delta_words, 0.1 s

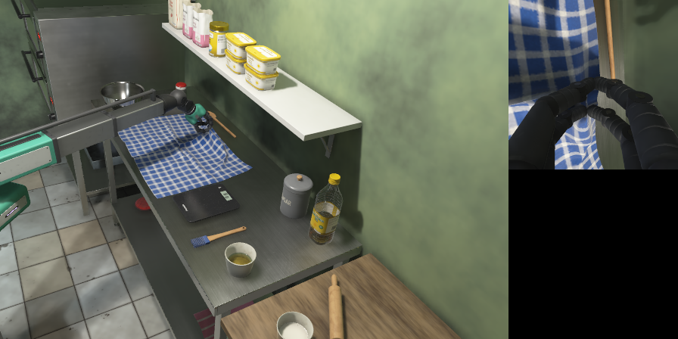R -131 944 1727, 48 73 49, 68 -66 32, 0, tips 18 -3 148, 18 7 149, -18 -1 144, -18 -16 145. Camera 1039, 5 56 83, 100 -9 0

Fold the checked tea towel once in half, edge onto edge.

R left 18 up 33 near 10 tipaway 5 cw 1 tipright 9t500517491i500474486m500486492r500516494
